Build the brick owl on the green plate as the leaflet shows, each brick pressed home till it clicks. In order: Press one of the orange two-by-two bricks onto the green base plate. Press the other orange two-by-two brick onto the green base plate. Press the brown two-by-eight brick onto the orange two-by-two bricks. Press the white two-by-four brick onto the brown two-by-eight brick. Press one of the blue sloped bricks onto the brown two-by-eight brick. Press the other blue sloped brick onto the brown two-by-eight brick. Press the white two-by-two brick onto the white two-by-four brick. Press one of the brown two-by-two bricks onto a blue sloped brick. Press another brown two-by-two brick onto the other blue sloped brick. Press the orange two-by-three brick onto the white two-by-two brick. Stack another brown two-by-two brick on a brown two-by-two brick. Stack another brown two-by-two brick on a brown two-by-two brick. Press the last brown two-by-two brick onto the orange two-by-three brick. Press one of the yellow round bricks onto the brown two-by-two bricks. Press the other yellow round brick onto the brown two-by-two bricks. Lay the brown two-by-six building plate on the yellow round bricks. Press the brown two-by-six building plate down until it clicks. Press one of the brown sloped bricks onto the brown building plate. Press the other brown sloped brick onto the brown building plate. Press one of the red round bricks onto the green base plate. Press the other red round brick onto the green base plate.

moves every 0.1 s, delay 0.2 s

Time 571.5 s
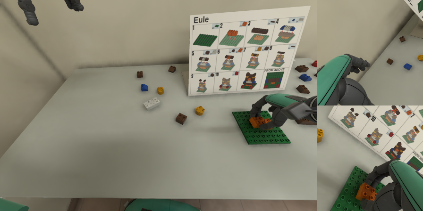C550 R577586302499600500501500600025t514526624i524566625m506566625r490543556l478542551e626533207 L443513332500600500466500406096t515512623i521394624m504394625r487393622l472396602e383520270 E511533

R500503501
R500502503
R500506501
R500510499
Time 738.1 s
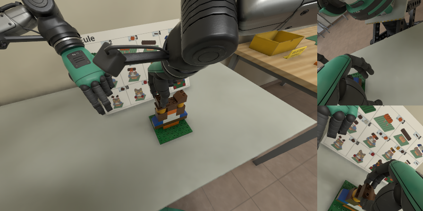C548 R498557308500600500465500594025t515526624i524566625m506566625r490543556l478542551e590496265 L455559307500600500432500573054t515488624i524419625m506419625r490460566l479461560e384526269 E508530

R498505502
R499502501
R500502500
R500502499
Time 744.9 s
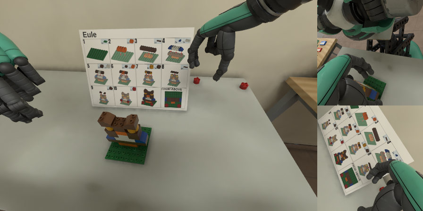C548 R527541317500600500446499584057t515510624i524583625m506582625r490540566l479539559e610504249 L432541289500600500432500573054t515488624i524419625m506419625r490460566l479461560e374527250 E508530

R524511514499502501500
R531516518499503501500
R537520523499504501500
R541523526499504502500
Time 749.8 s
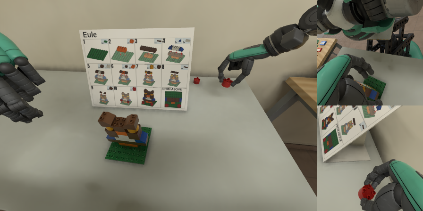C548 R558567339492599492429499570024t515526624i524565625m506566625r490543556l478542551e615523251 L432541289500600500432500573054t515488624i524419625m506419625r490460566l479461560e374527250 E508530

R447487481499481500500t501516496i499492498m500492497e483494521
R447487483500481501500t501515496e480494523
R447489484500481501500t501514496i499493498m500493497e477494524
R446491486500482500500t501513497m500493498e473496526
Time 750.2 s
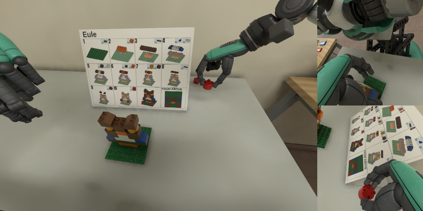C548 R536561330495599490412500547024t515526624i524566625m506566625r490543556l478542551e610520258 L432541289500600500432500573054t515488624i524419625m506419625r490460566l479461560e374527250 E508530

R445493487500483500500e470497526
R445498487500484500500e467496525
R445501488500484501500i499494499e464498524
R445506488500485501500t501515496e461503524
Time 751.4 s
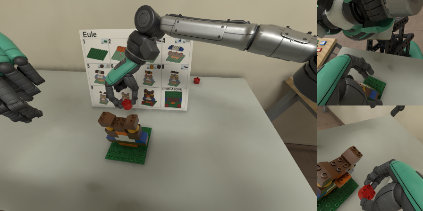C548 R468568313503599488402500478024t515526624i524566626m506566625r490543556l478542551e561522285 L432541289500600500432500573054t515488624i524419625m506419625r490460566l479461560e374527250 E508530

R495532492500495501500t500509498i499496499m501496499e497515500
R500526497
R501519498t501510498m500495498
R501510500e501510500
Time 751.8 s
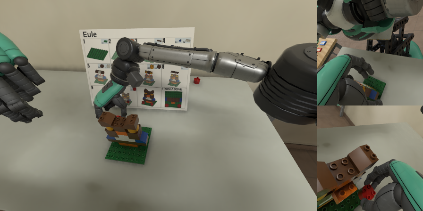C548 R460581307504599488407500463025t514526624i524566625m506566625r490543556l478542551e553530286 L432541289500600500432500573054t515488624i524419625m506419625r490460566l479461560e374527250 E508530

hold
R500500500
hold
hold
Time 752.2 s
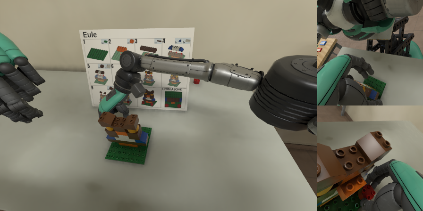C548 R460587307504599488407500463025t515526624i524566626m506566625r490543556l478542551e553534286 L432541289500600500432500573054t515488624i524419625m506419625r490460566l479461560e374527250 E508530

hold
R501500500501500500500
R502501500501500501500
R502503499
R501504499
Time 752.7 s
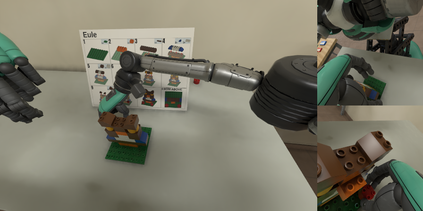C548 R460587307504599489407500463025t515526624i524566626m506566625r490543556l478542551e553534286 L432541289500600500432500573054t515488624i524419625m506419625r490460566l479461560e374527250 E508530

R500503501
R499501502
R501500501
R503500500
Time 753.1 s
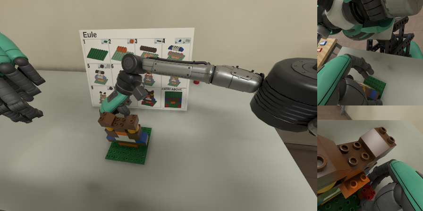C548 R460588307503599489407499463025t515526624i524566626m506566625r490543556l478542551e554535286 L432541289500600500432500573054t515488624i524419625m506419625r490460566l479461560e374527250 E508530

R502500498
R499501497
R499505498
R499510500t500512497i500495498m500494498
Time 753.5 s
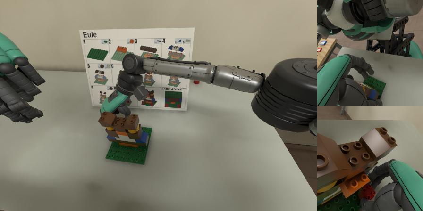C548 R461588307503599489407499463025t515526624i524566626m506566625r490543556l478542551e554535286 L432541289500600500432500573054t515488624i524419625m506419625r490460566l479461560e374527250 E508530

R500510501t501514496i500494498m500494498
Rt501517495i499493498m500492497
Rt501523493i498490497m500490496
Rt502527491i498488496m500488495
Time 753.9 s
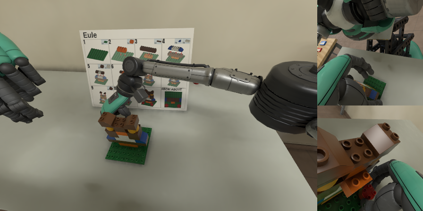C548 R460590307503599489407499463024t515526624i524565625m506565624r490543556l478542551e554536286 L432541289500600500432500573054t515488624i524419625m506419625r490460566l479461560e374527250 E508530

R500504500t501521494i498491498m500491497
R500502500t500507498i499497499m500497499
R500500500t500499500i500501500m500501500
R500499500t500499500i500502500m500501500
R500498500t500498500i500502500m500502500
R500491500t500498500i500502500m500502500
R500482500t500495500i500506500m500506500r500499501l500499501
R500471500500501500500t500490500i500512500m500512500r500499502l500500503e501483500
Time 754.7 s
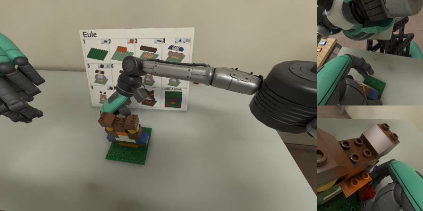C548 R460590307503599489407499463028t515524624i524567625m506567624r490543556l478542551e554536286 L432541289500600500432500573054t515488624i524419625m506419625r490460566l479461560e374527250 E508530

R500463501500503500500t500489500i500513500m500513501r500498506l501498505e502478500
R503455502500506500500r500499504l500499503e507475499
R508451504500509500500l501498503e514475497
R519452506500513500500r500498503l501499503e524474495
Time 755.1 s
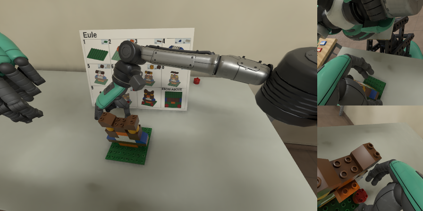C548 R460581307503599490407499464045t515516624i524576625m506576624r490542558l478541553e555530286 L432541289500600500432500573054t515488624i524419625m506419625r490460566l479461560e374527250 E508530

R529458508500517500500r500498503e533477493
R538467510499519500500r500499503e541481489
R544474511499519500500l500500501e544485486
R548480511499518500500l500500501e544487483
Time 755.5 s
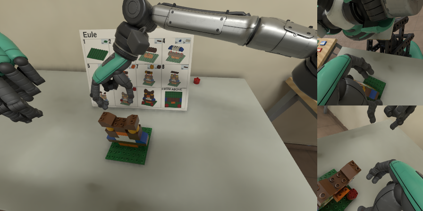C548 R468559310501599490401499483056t515511624i524582625m506582625r490539563l479539558e564519284 L432541289500600500432500573054t515488624i524419625m506419625r490460566l479461560e374527250 E508530

R550484512500518500500r500501501e543489480
R551486513500518500500
R552490513499518499500
R552492514499518499500
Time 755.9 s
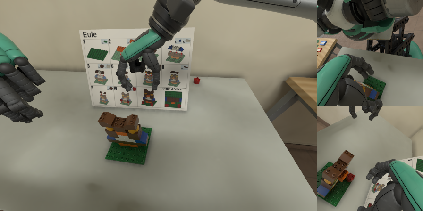C548 R487549315498599489401499511057t515511624i524582625m506582625r490540565l479539559e583513277 L432541289500600500432501573054t515488624i524419625m506419625r490460566l479461560e374527249 E508530

R552495515500517500500e532498475
R552498515500517500500
R552499516500517499500
R551502519500517499500
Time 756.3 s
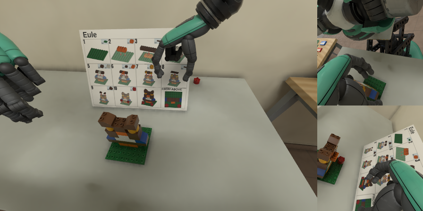C548 R507546320495599489406499534057t515511624i524582625m506582625r491540565l479539559e599513266 L432541289500600500432500573054t515488624i524419625m506419625r490460566l479461560e374527250 E508530

R550505521500517500500e517503482
R548509523499517500500
R545512526500518500500
R538518530500519499500
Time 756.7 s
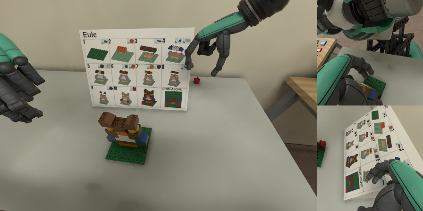C548 R529547328493599491418499557057t515511624i524582625m506582625r491540565l479539559e608514257 L432541289500600500432500573054t515488624i524419625m506419625r490460566l479461560e374527250 E508530

R529522535500518499500
R515526539500516500500e490503514
R501530542500515500500e483502521
R492532543501513499500
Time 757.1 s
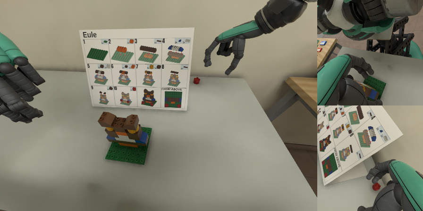C548 R546553340491599492436500577057t515511624i524582625m506582625r491540566l479539559e611517256 L432541289500600500432500573054t515488624i524419625m506419625r490460566l479461560e374527250 E508530

R488533542501510499500
R489531540501508500500
R492531537501507500500
R495527531501506500500
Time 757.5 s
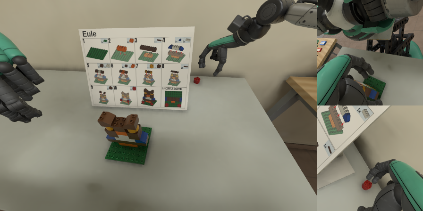C548 R547565358489599494453500588057t515511624i524582625m506582625r491540566l479539559e602519266 L432540289500600500432500573054t515488624i524419625m506419625r490460566l479461560e374526250 E508530

R497522525501504500500
R498517518501502500500
R498513512501501500500e486505508
R499507506
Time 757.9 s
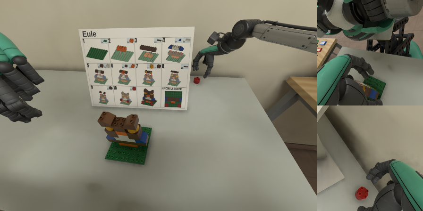C548 R545579373489599495462500593057t515511624i524582625m506582625r491540566l479539559e591526275 L432540289500600500432500573054t515488624i524419625m506419625r490460566l479461560e374527249 E508530

hold
hold
hold
R500505499500499499500t500503500i499497500m500497500
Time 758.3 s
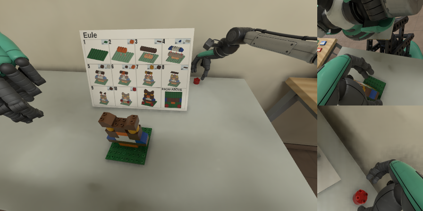C548 R545583377488599496463500593057t515511624i524582625m506582625r491540566l479539559e587528278 L432541289500600500432500573054t515488624i524419625m506419625r490460566l479461560e374527250 E508530

R500512499500497499500t500509500i499491500m500492500
R500515499500497500500t500512500i500488500m500488500
R500513499t500511500i500489500m500488500
R500510499500499500500t500510500i500491500m500495500
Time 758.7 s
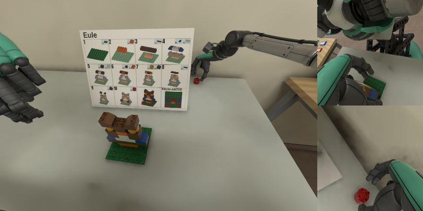C548 R545586377489599495461500592045t515516624i523576625m506577625r491540566l479539559e587529278 L432541289500600500432500573054t515488624i524419625m506419625r490460566l479461560e374527250 E508530

R500507499t500502500i500496500m500495500
R500504500t500502500i500497500
R500503500t501505499m500497499
Rt502521494i499491497m500492496r500500498l500501498
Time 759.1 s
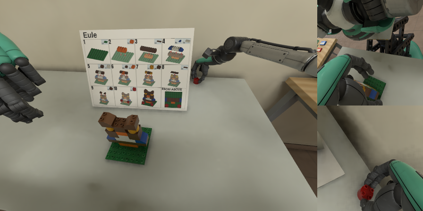C548 R545590377489599495460500591028t515525624i524567625m506568625r491540566l479539559e587532278 L432541289500600500432500573054t515488624i524419625m506419625r490460566l479461560e374527250 E508530

Rt504532488i498485495m500487494r500500497l501500497
Rt503529489i498486495l501500497
R500499499t502522493i498490497m499491497r500500497l501500498
R500495497t502521493m499491497r500500497l500500498
